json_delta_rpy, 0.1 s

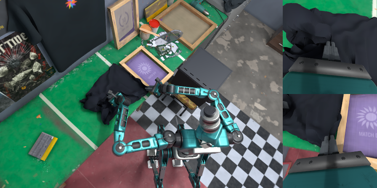R 463 303 69, 34 66 -67, 88 -47 -1, 6. L 389 592 63, 45 49 -74, 73 -68 0, 3. Camera -128 555 1319, 39 -15 -91, -5 -99 14

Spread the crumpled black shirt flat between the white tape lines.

{"right": {"grip": 0.05}, "left": {"grip": 0.42}}
